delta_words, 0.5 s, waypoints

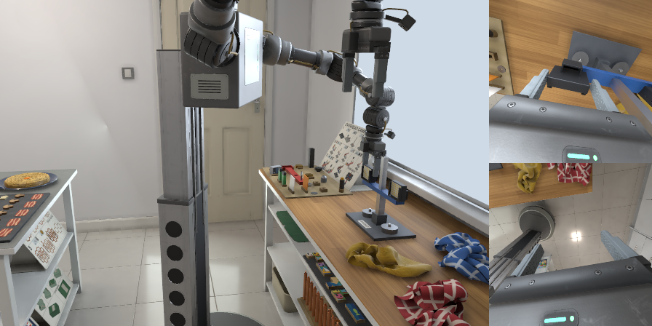R 246 71 871, 0 100 0, 26 0 -96, 110. L 490 435 1526, -1 100 5, 17 5 -98, 80. Base. Camera 629, 0 26 97, 100 0 0

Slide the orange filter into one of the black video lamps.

R right 0 tipaway 0 L left 2 up 38 away 2 tipaway 0 B500500500
